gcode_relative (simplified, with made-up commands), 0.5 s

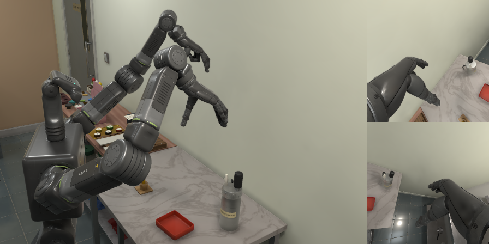R 457 -218 602, 0 0 -100, 100 0 0, 96, tips 15 -12 123, 21 106 124, 4 106 125, -13 107 122, -28 104 102. L 522 227 647, 0 0 -100, -100 0 0, 96, tips 15 12 123, 23 -106 124, 6 -106 125, -10 -39 69, -21 -39 64. Base. Camera 203 -1186 1021, 18 90 -39, 98 -19 2

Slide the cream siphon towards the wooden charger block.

T1 G91 G1 X20.3 Y16.6 Z-55.3 A9.1 B-0.9 C-1.5 S96.0
T2 G91 G1 X-9.3 Y-1.1 Z-36.1 A0.1 B0.0 C-22.9 S70.6
T2 M100 (thumb) 0.3 -16.9 1.5
T2 M100 (index) 1.3 20.3 1.2
T2 M100 (middle) -0.1 17.4 0.0
T2 M100 (ring) 0.2 -0.3 -3.9
T2 M100 (little) -0.4 0.4 -3.2
